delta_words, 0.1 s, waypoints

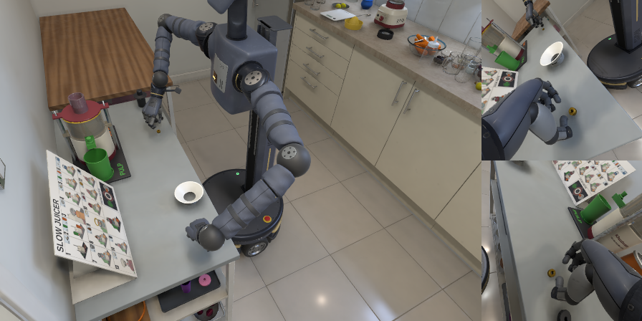R -371 941 1200, -1 100 -3, -32 -4 -95, 16, tips 17 25 107, 17 68 108, 7 44 74, -10 41 66, -21 39 59. L -89 941 574, -2 100 3, 45 4 -89, 16, tips 17 -25 106, 17 -69 108, 6 -43 74, -10 -40 66, -22 -39 60. Base. Camera 1718, 3 69 72, 100 -4 0

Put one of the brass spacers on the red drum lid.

R right 0 open 1t500500501i500500500m500500500r500500500l500500500 L right 1 down 1 near 1 tipaway 0 close 1t500500500i500500499m500500500r500500500l501501499 B500500500
